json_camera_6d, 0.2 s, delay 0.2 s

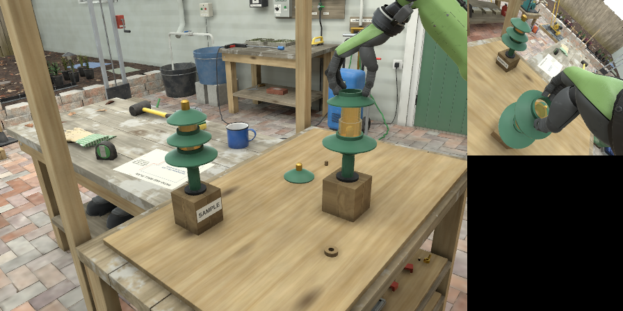R 253 -143 853, 7 91 40, -85 -15 50, 45, tips 15 17 124, 21 77 125, 4 78 125, -12 72 122. Base. Camera 546, -7 -91 -40
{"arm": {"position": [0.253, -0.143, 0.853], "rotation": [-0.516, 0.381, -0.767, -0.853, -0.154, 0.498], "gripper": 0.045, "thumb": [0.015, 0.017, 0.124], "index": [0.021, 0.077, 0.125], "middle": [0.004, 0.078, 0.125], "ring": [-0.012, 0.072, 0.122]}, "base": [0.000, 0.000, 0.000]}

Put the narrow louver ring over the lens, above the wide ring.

{"arm": {"position": [0.255, -0.134, 0.854], "rotation": [-0.450, 0.435, -0.780, -0.889, -0.138, 0.436], "gripper": 0.031, "thumb": [0.016, 0.035, 0.121], "index": [0.020, 0.067, 0.124], "middle": [0.004, 0.071, 0.124], "ring": [-0.012, 0.072, 0.122]}, "base": [0.000, 0.000, 0.000]}
